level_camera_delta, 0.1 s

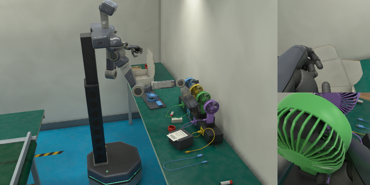R 388 928 1617, 41 89 20, 21 12 -97, 14, tips 17 26 107, 17 67 108, 6 44 72, -10 41 61, -22 40 57. L -21 746 2382, 46 89 -7, -78 36 -51, 17, tips 17 -25 106, 17 -70 108, 6 -44 74, -10 -41 66, -21 -39 60. Base. Camera 1051, -2 43 90, 100 4 0

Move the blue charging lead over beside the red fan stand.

R499500499500500500499t500501500i499500500m500500502r500500501l500500501 L500500500500500500499t500500500i500500500m500500500r500500499l500500500 B500500500
